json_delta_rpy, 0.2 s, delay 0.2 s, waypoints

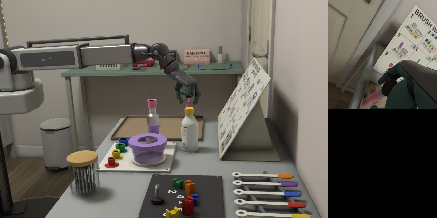R 783 -297 82, 1 0 -100, 87 -48 0, 44, tips 15 18 122, 24 77 123, 6 77 123, -9 31 78, -18 32 70. Base. Camera 495 -1719 466, 13 95 -28, 99 -14 -4

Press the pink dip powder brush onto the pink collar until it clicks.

{"arm": {"position": {"x": -0.7, "y": -0.6, "z": 0.8}, "rotation": {"roll": 0.3, "pitch": 0.0, "yaw": 0.0}, "grip": 0.35, "thumb": {"thumb_x": 0.1, "thumb_y": 6.2, "thumb_z": 0.0}, "index": {"index_x": 0.0, "index_y": -6.6, "index_z": 0.0}, "middle": {"middle_x": 0.0, "middle_y": -6.4, "middle_z": 0.0}, "ring": {"ring_x": -0.5, "ring_y": -0.2, "ring_z": -1.4}, "little": {"little_x": 0.3, "little_y": 0.1, "little_z": 0.2}}, "base": {"forward": -0.2, "left": 0.1, "turn_left": 0.0}}
